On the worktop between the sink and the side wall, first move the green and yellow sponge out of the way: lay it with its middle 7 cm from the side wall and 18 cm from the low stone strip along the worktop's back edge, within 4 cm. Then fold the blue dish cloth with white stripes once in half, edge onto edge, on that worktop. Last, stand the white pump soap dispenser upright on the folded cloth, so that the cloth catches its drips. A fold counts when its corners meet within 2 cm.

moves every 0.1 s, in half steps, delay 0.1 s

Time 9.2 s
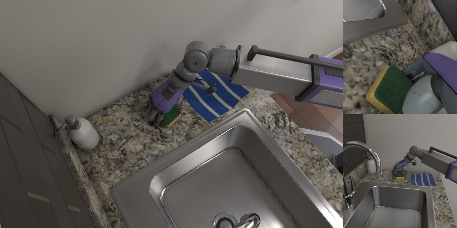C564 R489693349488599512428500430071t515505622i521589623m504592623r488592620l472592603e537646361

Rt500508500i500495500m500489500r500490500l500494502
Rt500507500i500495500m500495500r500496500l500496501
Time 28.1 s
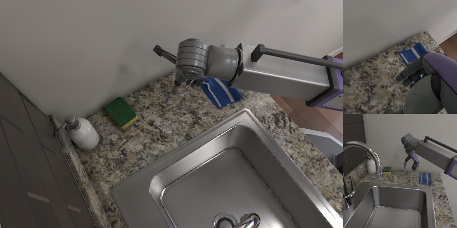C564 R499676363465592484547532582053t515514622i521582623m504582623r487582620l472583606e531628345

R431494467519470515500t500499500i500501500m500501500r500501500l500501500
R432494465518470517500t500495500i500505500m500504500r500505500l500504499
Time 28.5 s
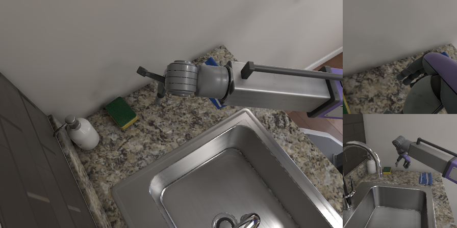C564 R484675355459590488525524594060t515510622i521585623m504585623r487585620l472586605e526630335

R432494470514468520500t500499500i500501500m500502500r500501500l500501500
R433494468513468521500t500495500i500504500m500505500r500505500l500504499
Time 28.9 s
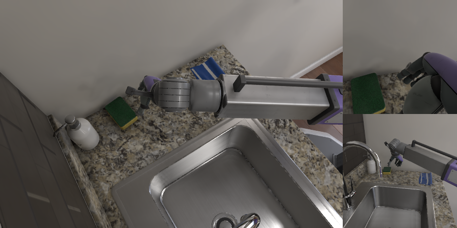C564 R469674348451586486499515599066t515507622i521588623m504588623r487589620l472589604e522633329

R434494471508466526500t500499500i500501500m500501500r500501500l500501500
R431494472507466525500t500496500i500504499m500505500r500504500l500504498
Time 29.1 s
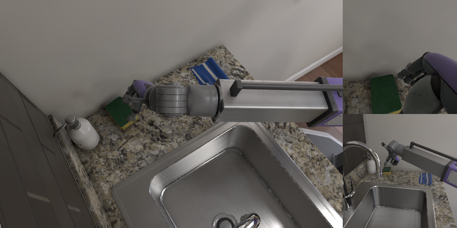C564 R461674344446582483486511598070t515505622i521590623m504590623r488590620l472590604e520636327

R434494474505466524500t500499500i500501500m500502500r500502500l500501500
R441494478503470523500t500495500i500504499m500505500r500505500l500504498
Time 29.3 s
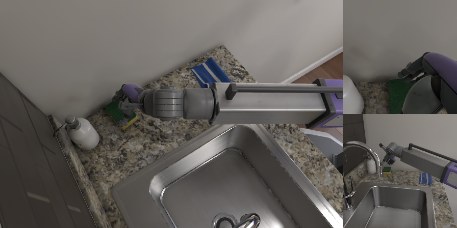C564 R454673341442578479473506596073t515504622i521591622m504592623r488592620l472592603e518638327

R453494482502474520500t500493500i500506499m500506500r500507500l500505498
R474494489499484513500t500490500i500509498m500509500l500507497
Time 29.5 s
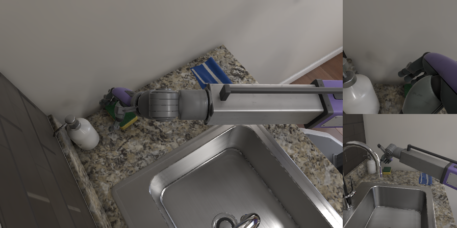C564 R447673337439574473462502592076t515502622i521593622m504594623r488594620l472593603e516641328

Rt500490500i500509498m500509500r500509500l500506497
R502496504
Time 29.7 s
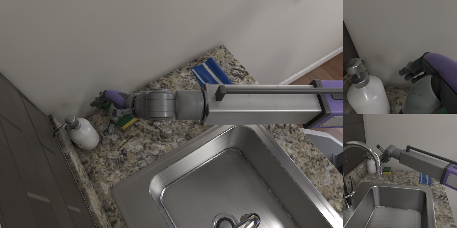C564 R443673336437571469456500590087t515496622i521598621m504599623r488599620l472597601e514642329

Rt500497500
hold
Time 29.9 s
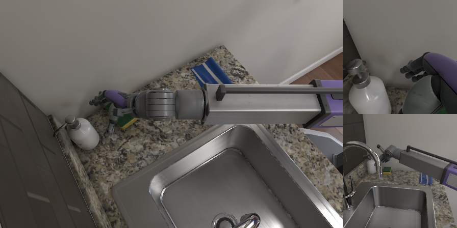C564 R443673336437571468455500590093t515490622i521603619m504604623r487605620l472601599e514643329

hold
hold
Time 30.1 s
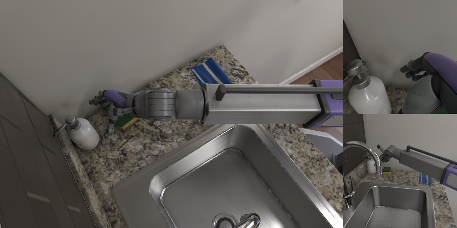C564 R443673336437571468456500590093t515490622i522604619m504605623r487606620l472601599e514643329

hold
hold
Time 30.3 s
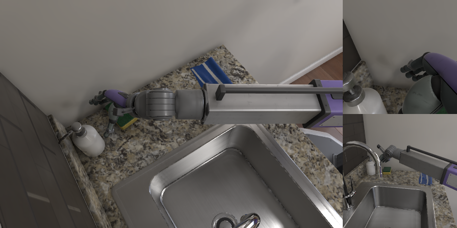C564 R443673336437571468456500590093t515490622i522604619m504605623r487606620l472601599e514643329

R507510483
R509522464t500501500r500499500
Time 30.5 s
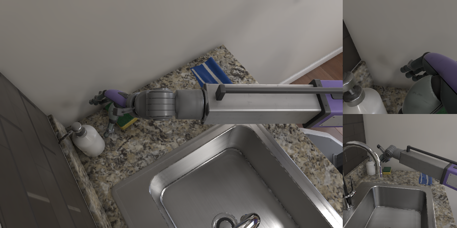C564 R443673336437571468456500590093t515490622i522604619m504605623r487606620l472601599e514643329

R495530458t500506501i500497501m500499500
R474532462t500501500i500499501l500499501
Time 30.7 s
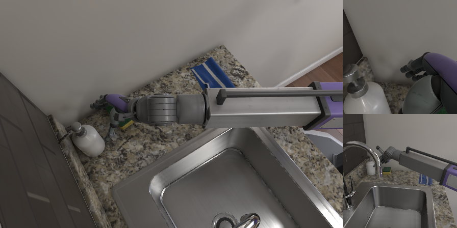C564 R444675332437571468456500590093t515490622i522604619m504605623r487605620l472601599e515645326

R462528466t500501500r500497500l500498501
R459520474t500507501i500497501m500498500r500495500l500497502
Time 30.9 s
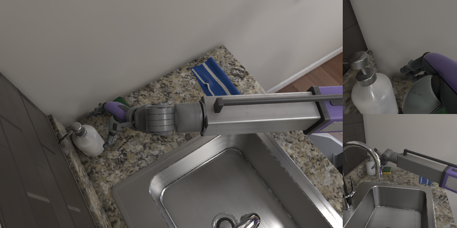C564 R441679328437571468456500590093t515493623i521602620m504604623r488604620l472601599e513648322

R466512483t500500499i500499500m500500499r500500499l499500500
R475506488t500502499i500497501m500496500r500498499l500499501
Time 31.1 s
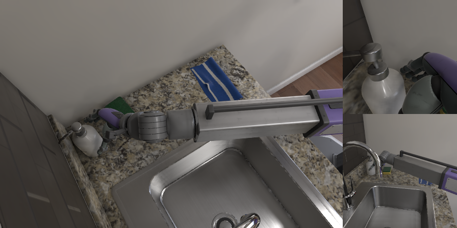C564 R436681325437571469456500590093t515493623i521602620m504604623r488602620l472599600e508650320

R488500493t500501500i500497501m500499500r500499500
Rt500515501i499491502m500495501
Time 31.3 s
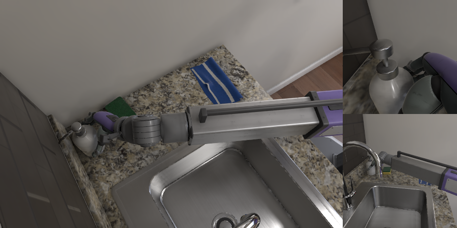C564 R433683323437571468456500590091t515495622i521600620m504603623r488602619l472599600e505651318

Rt500501500i500499500m500498500
Rt500505500i500498500r500496500l500497502
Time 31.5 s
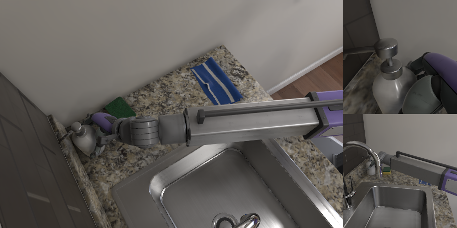C564 R433683323437571468456500590085t515498623i521597621m504601623r488600619l472598600e504651318

Rt500496499i500491502r500499500l500499500
Rt500501499i500486502m500497500r500496500l500497501
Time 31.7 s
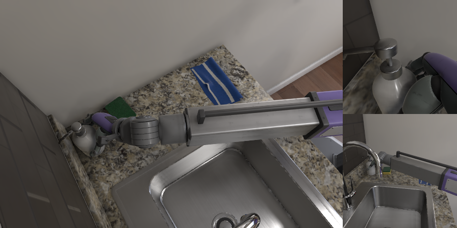C564 R433683323437571468456500590082t515501623i521596621m504599623r488599620l472597601e504651318

Rt500504499i500487501m500494500r500495500l500496502
Rt500509500i500498500m500491500r500491500l500493503
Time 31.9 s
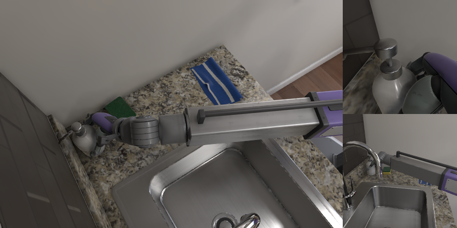C564 R433683323437571468456500590078t515501622i521589623m504599623r488598620l472596601e504651318

Rt500511500m500489500r500489500
Rt500498500m500489500r500489500l500493502
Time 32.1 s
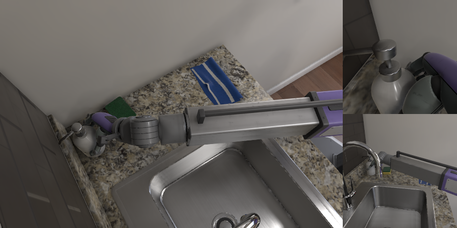C564 R433683323437571468456500590071t515503622i521585623m504594623r488593620l472593603e504651318

Rm500489500r500490500l500493502
Rt501507500i500489501m500501500r500496500
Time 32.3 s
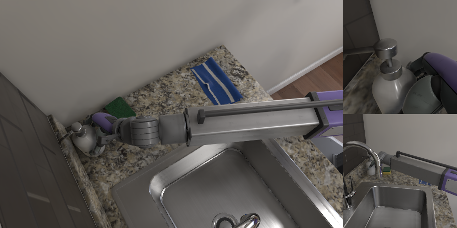C564 R433683323437571468456500590067t515506622i521588623m504587623r488586620l472589604e504651318

Rt501521499i500485500m500499499
Rt502529497i500483500m500497499
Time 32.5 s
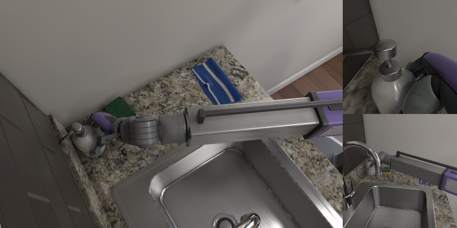C564 R433683323437571468456500590067t515503622i521586623m504584623r488581620l472584606e504651318

Ri499483499
Rt501529495i499479498m500492499r500497500l500497501
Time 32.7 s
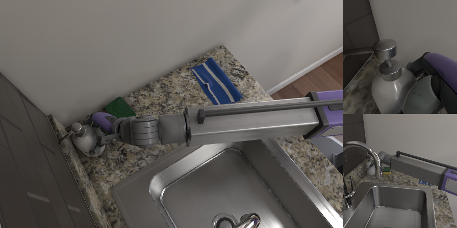C564 R433683323437571468456500590064t515507622i521585623m504586623r488582620l472583606e504651318

Ri499478498r500495500l500496501
hold
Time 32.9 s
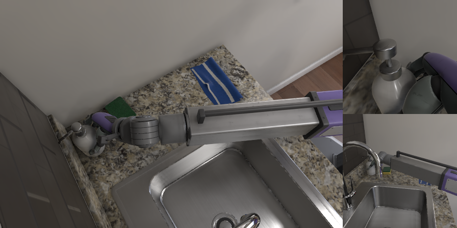C564 R433682323437571468456501590063t516507623i521585623m504585623r488582620l472583606e504651318

Rr500496499
hold
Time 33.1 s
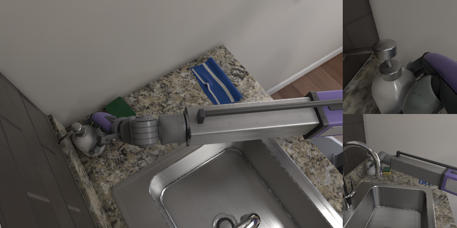C564 R433683323437571468456501590062t516507623i521584623m503585623r487581620l472580607e504651318

R508486502502506501500
R515468506502516501500
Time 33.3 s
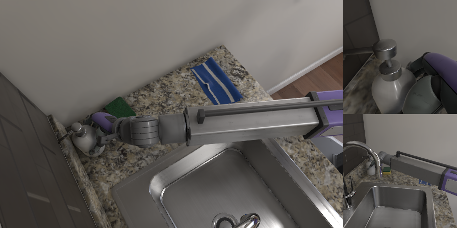C564 R433682323437571469456500590062t516507623i521584623m503585623r487581619l472579607e504651318

R533452515500526500500
R555450525500532500500
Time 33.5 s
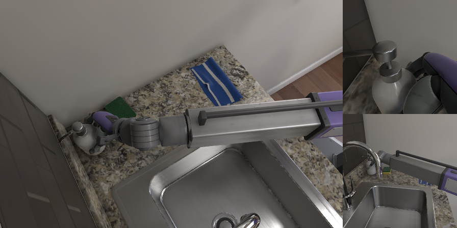C564 R434679324434571474463500593062t514507623i520584623m503585623r487581619l472579607e505649316

R572454532500532500500
R578462536500528500500
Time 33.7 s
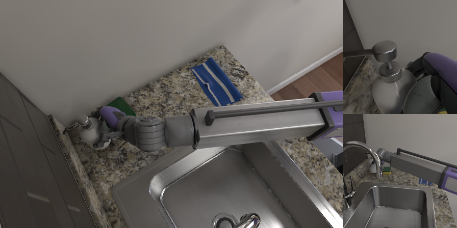C564 R441675327432571482474500597062t514507623i520584623m503585623r487581619l472579607e508645314

R581472540500524500500
R581480540500524500500
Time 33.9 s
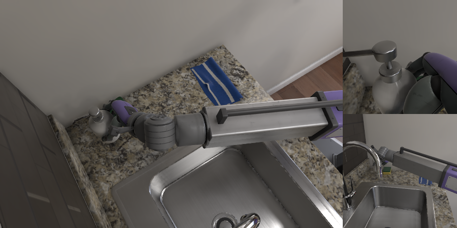C564 R449671331431571488483500599062t514507623i520584623m503585623r487581619l472579607e514642314

R581482540500522500500
R582486543500522500500
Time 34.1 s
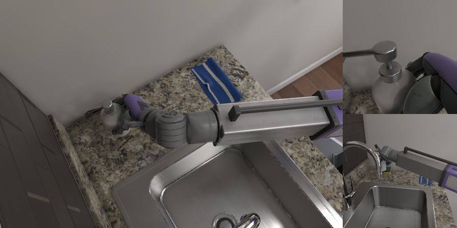C564 R457670335430571494492500600062t514507623i520584623m503585623r487581619l472579607e520641314

R583488544500520500500
R582490543500520500500
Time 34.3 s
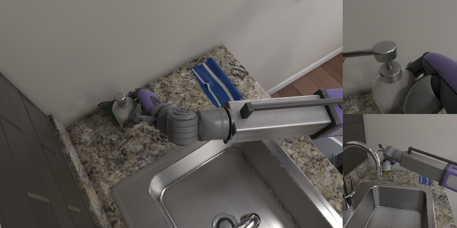C564 R465669340429571499499500600062t514507623i520584623m503585623r487581619l472579607e527640316

R582492543500520500500
R582494543500520500500
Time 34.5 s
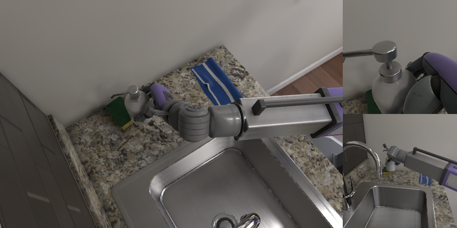C564 R473668344429571504506500600062t514507623i520584623m503585623r487581619l472579607e533639317

R584496542500520500500
R583496541501518498500
